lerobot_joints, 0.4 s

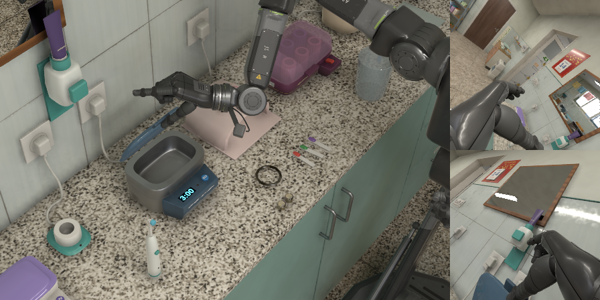R joints 3 103 -49 113 -30 -80 142, 385 -650 1089, 62 -63 -47, 33 -34 88, 72, tips 15 -12 123, 16 105 124, 6 43 74, -9 40 67, -21 39 59. L joints 67 26 -17 124 60 -76 109, 418 37 1419, 9 -99 -9, -100 -9 1, 96, tips 15 12 123, 21 -106 124, 4 -106 125, -13 -107 122, -28 -104 102. Torso joints 371. Camera 1201 231 2270, -52 -42 -74, -65 76 1
{"right_j1.pos": 2.9, "right_j2.pos": 103.5, "right_j3.pos": -49.1, "right_j4.pos": 112.6, "right_j5.pos": -30.2, "right_j6.pos": -79.6, "right_j7.pos": 142.1, "right_grip.pos": 75, "right_thumb_x.pos": 15.0, "right_thumb_y.pos": -12.3, "right_thumb_z.pos": 123.0, "right_index_x.pos": 15.6, "right_index_y.pos": 105.5, "right_index_z.pos": 123.8, "right_middle_x.pos": 5.8, "right_middle_y.pos": 43.2, "right_middle_z.pos": 74.1, "right_ring_x.pos": -9.4, "right_ring_y.pos": 40.3, "right_ring_z.pos": 66.6, "right_little_x.pos": -21.0, "right_little_y.pos": 39.4, "right_little_z.pos": 59.3, "left_j1.pos": 66.7, "left_j2.pos": 26.0, "left_j3.pos": -17.4, "left_j4.pos": 124.3, "left_j5.pos": 60.3, "left_j6.pos": -75.8, "left_j7.pos": 108.7, "left_grip.pos": 100, "left_thumb_x.pos": 15.0, "left_thumb_y.pos": 11.9, "left_thumb_z.pos": 123.1, "left_index_x.pos": 21.1, "left_index_y.pos": -105.6, "left_index_z.pos": 124.2, "left_middle_x.pos": 4.0, "left_middle_y.pos": -106.2, "left_middle_z.pos": 125.3, "left_ring_x.pos": -12.6, "left_ring_y.pos": -106.9, "left_ring_z.pos": 121.5, "left_little_x.pos": -28.1, "left_little_y.pos": -104.4, "left_little_z.pos": 102.2, "t1.pos": 371.3}

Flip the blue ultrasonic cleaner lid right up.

{"right_j1.pos": 3.9, "right_j2.pos": 105.7, "right_j3.pos": -52.2, "right_j4.pos": 101.0, "right_j5.pos": -33.8, "right_j6.pos": -72.0, "right_j7.pos": 151.8, "right_grip.pos": 72, "right_thumb_x.pos": 13.3, "right_thumb_y.pos": -9.8, "right_thumb_z.pos": 124.1, "right_index_x.pos": 15.5, "right_index_y.pos": 105.6, "right_index_z.pos": 124.0, "right_middle_x.pos": 5.8, "right_middle_y.pos": 43.1, "right_middle_z.pos": 74.5, "right_ring_x.pos": -9.4, "right_ring_y.pos": 40.1, "right_ring_z.pos": 67.0, "right_little_x.pos": -20.9, "right_little_y.pos": 39.4, "right_little_z.pos": 59.3, "left_j1.pos": 66.7, "left_j2.pos": 26.1, "left_j3.pos": -17.3, "left_j4.pos": 124.3, "left_j5.pos": 60.3, "left_j6.pos": -75.8, "left_j7.pos": 108.6, "left_grip.pos": 100, "left_thumb_x.pos": 15.0, "left_thumb_y.pos": 11.9, "left_thumb_z.pos": 123.1, "left_index_x.pos": 21.1, "left_index_y.pos": -105.6, "left_index_z.pos": 124.2, "left_middle_x.pos": 4.0, "left_middle_y.pos": -106.2, "left_middle_z.pos": 125.3, "left_ring_x.pos": -12.6, "left_ring_y.pos": -106.9, "left_ring_z.pos": 121.5, "left_little_x.pos": -28.2, "left_little_y.pos": -104.4, "left_little_z.pos": 102.2, "t1.pos": 371.3}
